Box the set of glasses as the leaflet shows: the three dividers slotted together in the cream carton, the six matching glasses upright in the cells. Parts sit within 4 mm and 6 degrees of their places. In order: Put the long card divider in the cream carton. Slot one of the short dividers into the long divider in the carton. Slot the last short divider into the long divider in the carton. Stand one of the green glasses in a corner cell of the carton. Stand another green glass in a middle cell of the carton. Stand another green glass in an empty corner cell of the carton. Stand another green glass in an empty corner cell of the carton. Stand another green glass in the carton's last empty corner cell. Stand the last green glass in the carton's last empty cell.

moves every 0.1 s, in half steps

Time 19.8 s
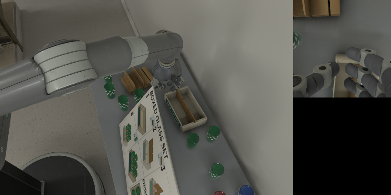C557 R517710406505599513589490544008t500483675i530515678m500515678r470515678e460593329

R421498554494494499500
R420498556492494499500e480476543
R418500556493494497500e479480545
R421502554494494497500
R425506551494494499500
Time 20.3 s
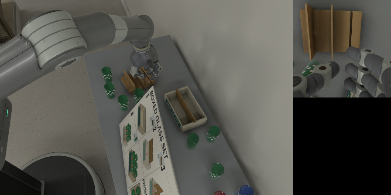C557 R495711421507600507586491550008t500483675i530515678m500515678r470515678e454586342

R446512539494496499500
R467520524496496499500
R484514509
R496504501500500500500
hold
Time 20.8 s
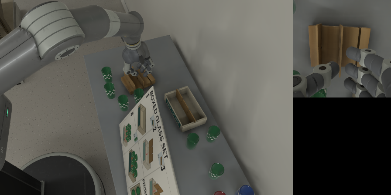C557 R489714425508600505585491552008t500483675i530515678m500515678r470515678e452587349

hold
R500514500
R500528498
R500530500
R500524500
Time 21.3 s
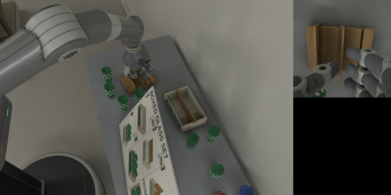C557 R489718425507600505585491552008t500483675i530515678m500515678r470515678e453589350

R500522500
R500520500
R500512498
R500504498
hold
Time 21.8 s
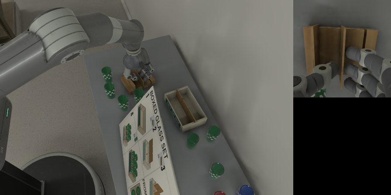C557 R489722425507600505585491552008t500483675i530515678m500515678r470515678e453592351

Rt500503500i500497500m500496500r500497500
Rt500504500i500496500r500496500
Rm500495500
Rt500504500i500496500m500495500r500496500
Rt500504500i500496500m500495500r500496500
Rt500499500i500496500m500500499
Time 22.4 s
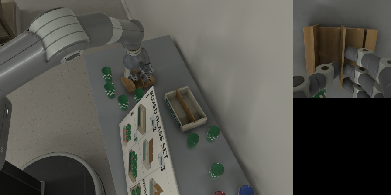C557 R489722425507600505585491552000t500487676i530511678m500510679r470510678e453592351

Rt500504498i500499499m500497498r500499499
Rt500515493i500494497m500492496r500494497
Rt500526487i500489495m500487495r500489495
Rt500528485i500487494m500485494r500487494
Rt500526485i500486494r500486494
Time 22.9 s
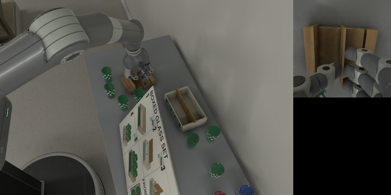C557 R489722425507600505585491552000t500489675i530509677m500509678r470509677e453592351

Rm500484494
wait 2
R500482500
R500460500
R500440500
R500430498500502500500e491462482
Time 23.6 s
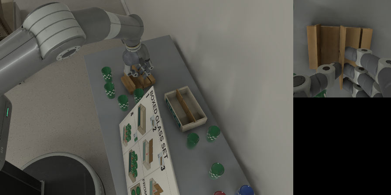C557 R489715425508600505585491552000t500489675i530509677m500509678r470509677e452587349

R505428493500510500500
R515436486500520500500
R526452478500528500500
R534472470500534502500
R539486465500536500500
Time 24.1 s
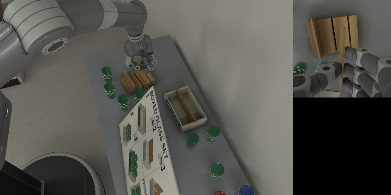C557 R494700420509600503594491533000t500489675i530509677m500509678r470509677e449578344

R541494463500536500500
R541498465500536500500
R541500463498536500500
R541500463498536500500e508506489
R540500463500536498500
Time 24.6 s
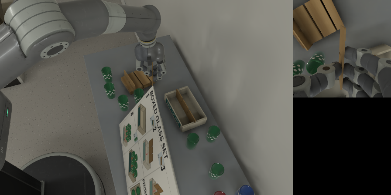C557 R506699410509600500600491499000t500489675i530509677m500509678r470509677e451578341

R541500463500536498500
R541500463500536498500
R541500463500536498500
R541500463500536500500
R541498463498536500500
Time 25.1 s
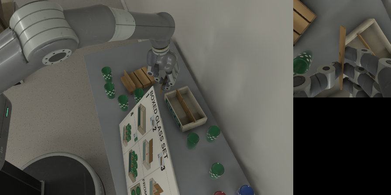C557 R516699401510599497594490467000t500489675i530509677m500509678r470509677e452580339

R541500465498536500500
R541500465500536498500
R541500463500536498500
R540500461500536500500
R541500465498534500500
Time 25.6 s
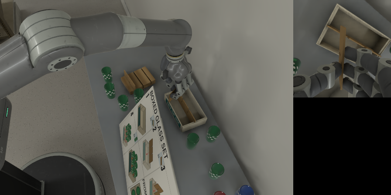C557 R529699389508599493574490434000t500489675i530509677m500509678r470509677e455585339

R541502463498534498500e515528495
R541506465500536498500
R537516466500536498500
R531524473498534500500
R519528483498528500500
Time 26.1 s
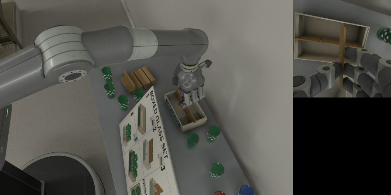C557 R539702380505599490548488413000t500489675i530509677m500509678r470509677e459594339

R507528493500520498500
R500516498500510498500
hold
R500498502500500500500
R500500500
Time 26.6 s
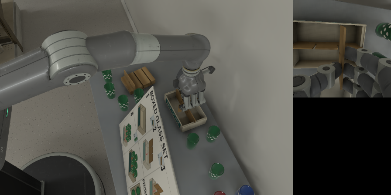C557 R540706379505599489539488409000t500489675i530509677m500509678r470509677e459597340

hold
R500502500
R500510500
R500518500502500500500
R500522500
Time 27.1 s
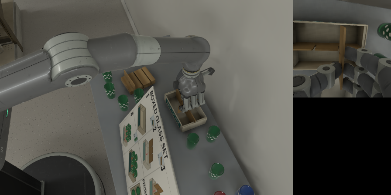C557 R540709379505599490539489409000t500489675i530509677m500509678r470509677e460599340

R500522500
R500522500
R500524500
R498532500
R500536500
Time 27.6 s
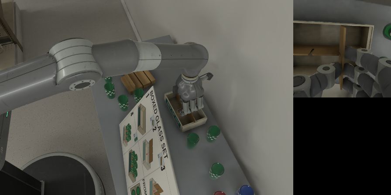C557 R540716379505599490539489409000t500489675i530509677m500509678r470509677e461604340

R500534500
R500534500
R500526500
R500520500
hold
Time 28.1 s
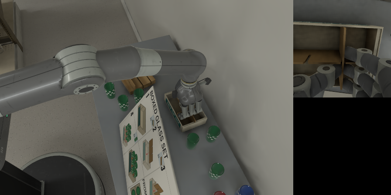C557 R540724379505599490539489409000t500489675i530509677m500509678r470509677e461609341

hold
R500502498
hold
Rt500519490i500489495m500488494r500489495
Rt500507497i500496498m500496498r500496498
Rt500499500i500501500m500501500r500501500
Rt500498500i500502500m500502500r500502500
Rt500497500i500503500m500503500r500503500
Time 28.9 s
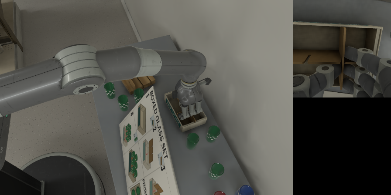C557 R540724379505599490539489409000t500487675i530511678m500511678r470511677e461609341

Ri500503500m500503500r500503500
Rt500498500
Rm500503500
R500494500t500498500i500501500r500501500
R500474500i500501500r500501500
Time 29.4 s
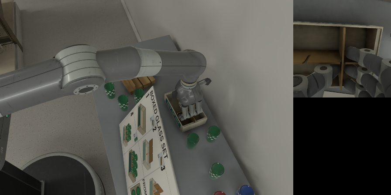C557 R540724379505599490539489409006t500485675i530514678m500514678r470514677e461609341

R500452502500498500500
R493444505500486500500i500501500
R484450509500474502500r500501500e493454484
R470466517500468502500t500499500
R459482525500466500500
